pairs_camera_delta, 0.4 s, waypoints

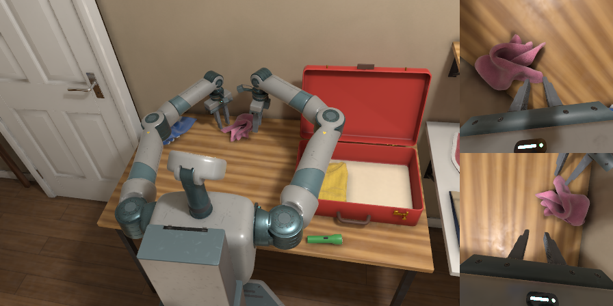R 120 -120 1732, -2 68 74, 33 -69 64, 40. L -29 -141 1879, 16 68 72, -77 54 -34, 34. Base. Camera 2050, -11 -69 -72

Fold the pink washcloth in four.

R: position x=+21 y=+15 z=-36 rotation rx=-0.3 ry=+4.8 rz=+5.2 | L: position x=+4 y=+11 z=+12 rotation rx=+0.1 ry=+0.0 rz=+0.0 grip=-3 | base forward=+0 left=+0 turn_left=+0.0
